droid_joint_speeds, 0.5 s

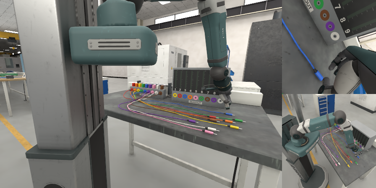R joints -32 65 96 -22 -32, 574 316 38, 29 -19 -94, 54 84 0, 12, tips 17 28 107, 17 66 108, 7 43 74. Torso joints 820. Base. Camera 129 -393 260, -5 98 -20, 100 5 0

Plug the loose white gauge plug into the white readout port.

[0.05, -0.16, 0.42, -0.16, -0.03, 0.49, 0.000, -0.046, 0.036, -0.003, 0.043, 0.035, 0.000, 0.000, 0.000, 0.000, 0.000, 0.000, 0.000]
